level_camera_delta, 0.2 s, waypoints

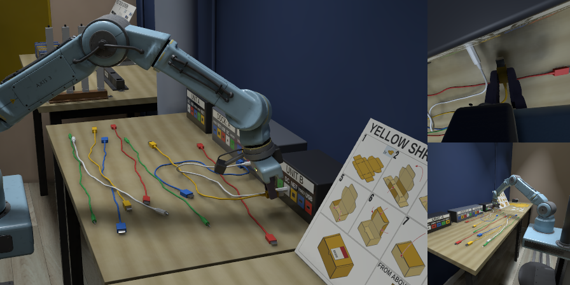R 127 550 1300, 27 96 6, 22 -1 -97, 14. Base. Camera 608, 0 32 95, 100 0 0

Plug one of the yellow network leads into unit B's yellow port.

R509509504500489500494
